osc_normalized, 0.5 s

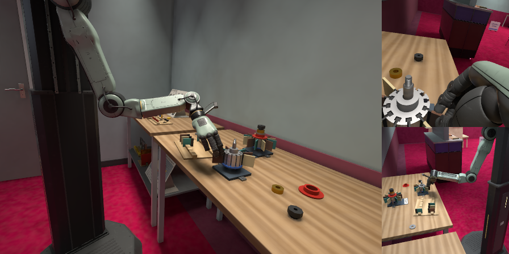R 524 376 90, 33 26 -91, 73 -68 7, 0, tips 19 47 148, 31 66 150, 8 66 150, -14 52 67. Base. Camera 923 -235 372, -66 71 -24, 73 69 6

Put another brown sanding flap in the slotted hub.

[0.007, -0.009, 0.000, -0.005, 0.006, 0.148, 1.00, 0.000, 0.000, 0.000, 0.000, 0.000, 0.000, 0.000, 0.000, 0.000, 0.000, 0.000, 0.000, 0.000, 0.000, 0.000]
